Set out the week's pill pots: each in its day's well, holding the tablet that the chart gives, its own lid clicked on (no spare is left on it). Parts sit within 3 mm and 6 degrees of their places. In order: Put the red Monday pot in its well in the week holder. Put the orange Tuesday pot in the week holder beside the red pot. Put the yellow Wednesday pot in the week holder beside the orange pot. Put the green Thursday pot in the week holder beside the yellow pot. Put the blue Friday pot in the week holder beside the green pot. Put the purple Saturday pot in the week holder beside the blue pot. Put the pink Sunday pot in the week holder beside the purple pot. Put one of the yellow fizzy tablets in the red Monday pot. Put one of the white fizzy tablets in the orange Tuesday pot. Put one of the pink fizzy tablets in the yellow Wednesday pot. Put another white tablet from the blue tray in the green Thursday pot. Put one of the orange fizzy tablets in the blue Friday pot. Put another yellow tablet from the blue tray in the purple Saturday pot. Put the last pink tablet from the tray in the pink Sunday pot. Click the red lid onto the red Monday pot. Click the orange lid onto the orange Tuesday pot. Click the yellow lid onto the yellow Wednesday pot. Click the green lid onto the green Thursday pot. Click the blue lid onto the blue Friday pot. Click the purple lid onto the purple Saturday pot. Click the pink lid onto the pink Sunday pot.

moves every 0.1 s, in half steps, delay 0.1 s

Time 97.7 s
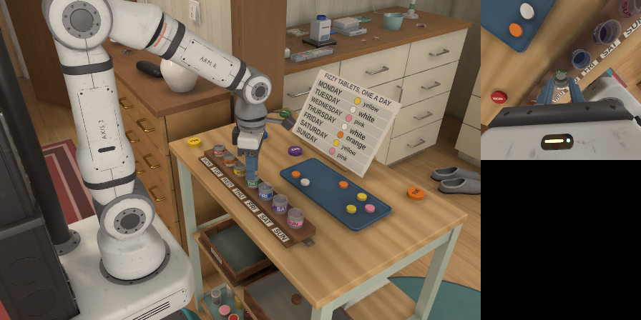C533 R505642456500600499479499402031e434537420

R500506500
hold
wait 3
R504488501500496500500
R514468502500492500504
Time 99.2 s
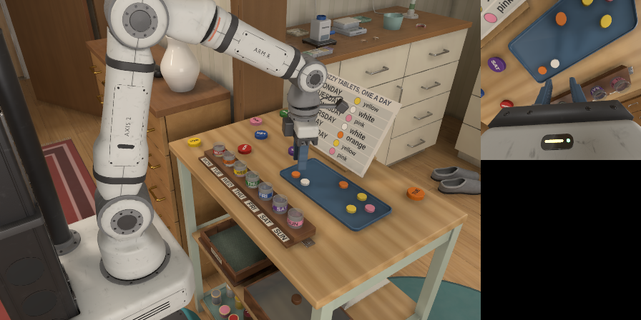C533 R537637458499600500514500401034e458540429

R602536503500472498500
R592536505500474498500
R565532502500480498500
R536526501500488498500
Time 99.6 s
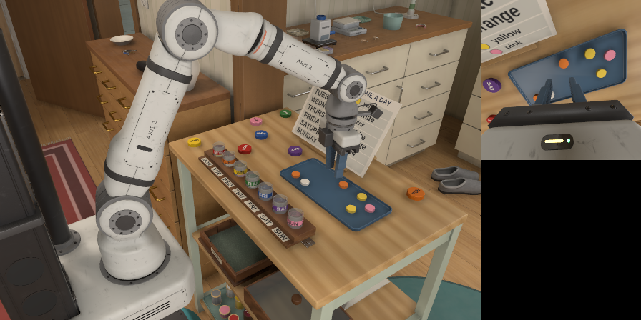C533 R558644458499600499534500406034e477548434

R514516500500494498500
hold
hold
hold
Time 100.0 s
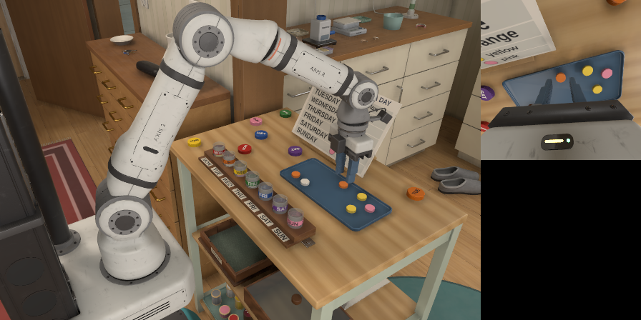C533 R563647458500600499539499408034e482551435

R498510500
R498520500
R500526502
R500528502
R500522500
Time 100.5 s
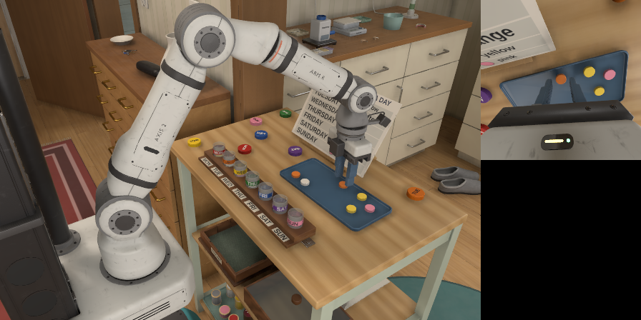C533 R563650459500600499539499408034e483551435

R500514498
hold
R500504500
R498502500500500500485
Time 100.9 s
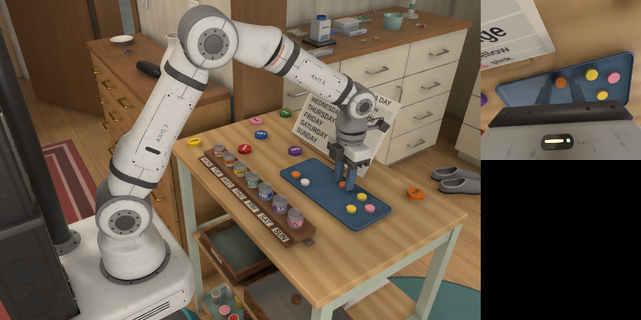C533 R563653458500600499539499408034e484552436

hold
R500502500
hold
hold
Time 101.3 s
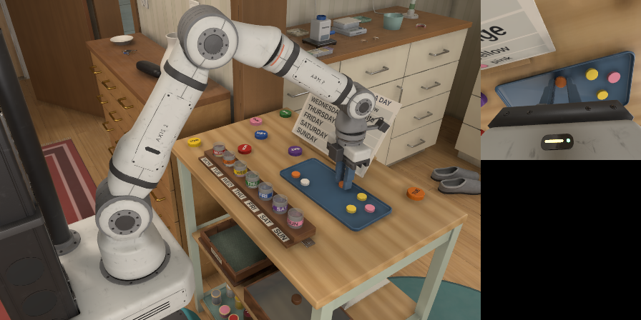C533 R563653459500600499539499408022e484552436

hold
R498488500502500500497
R494472499502500500497
R470460490500500500497
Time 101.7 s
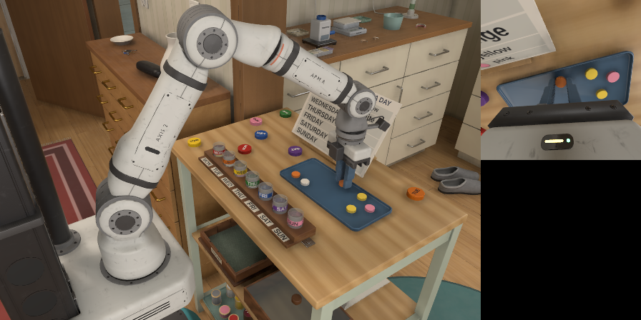C533 R563652459500600500539500408022e484552435

R441456482500500500497
R415454474500500500497
R405456470500500500497
R398460469498500500497
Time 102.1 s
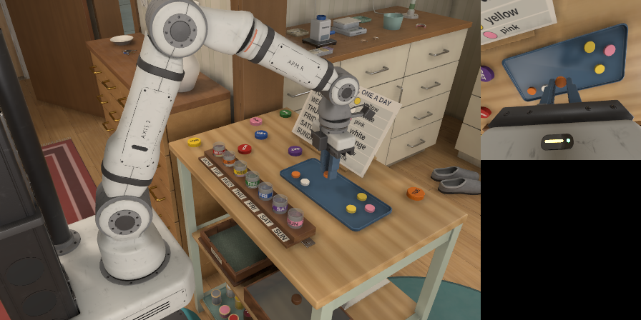C533 R549642454500600500539500408022e471545432

R396464469498500502497
R394474467500500502497
R394488467
R401510470
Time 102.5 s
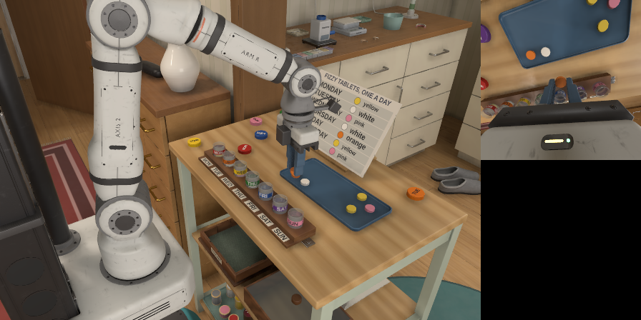C533 R527635448500600500539500408022e449538425

R416528476
R449538485498500502497
R479534493
R496522499500500500497
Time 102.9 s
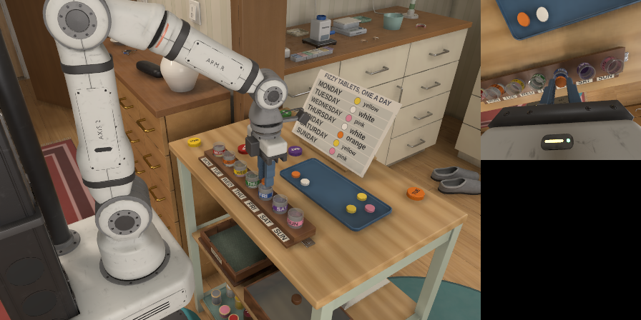C533 R512640444500600499539500408022e434537421

hold
R500502500
hold
hold
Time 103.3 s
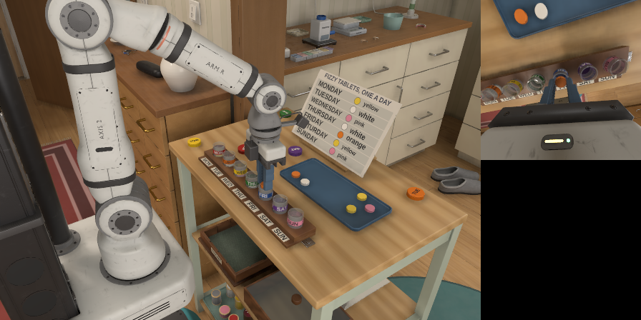C533 R512642444500600500539500408022e435537421

hold
R500506500
R500510500500500500510
R500508500500500500508
hold
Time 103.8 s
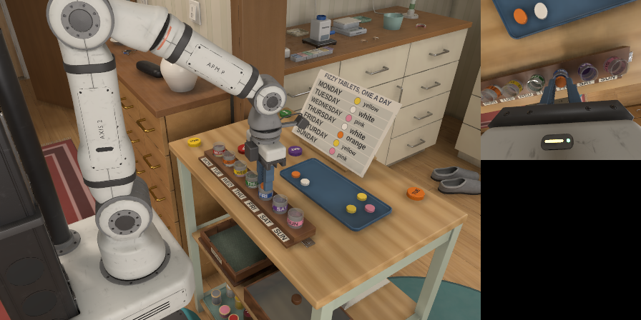C533 R512642444500600500539500408022e435537421

hold
hold
hold
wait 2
R504490499
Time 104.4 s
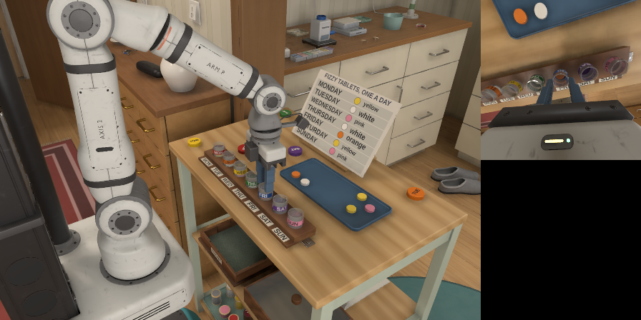C533 R512642444500600500539500408030e435537421

R514474498500500500503
R544464494
R573466491
R593482488
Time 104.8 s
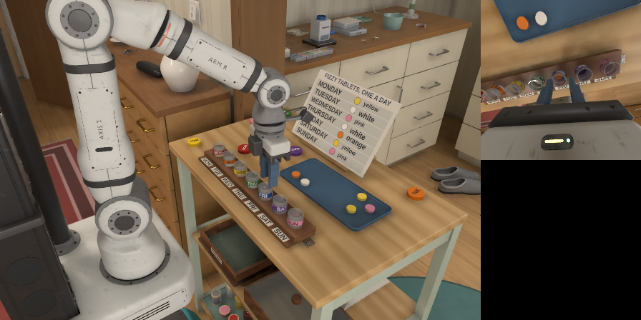C533 R516637443500600500539500408034e436537421

R597498486
R590514483
R583522484500500500500
R584530483
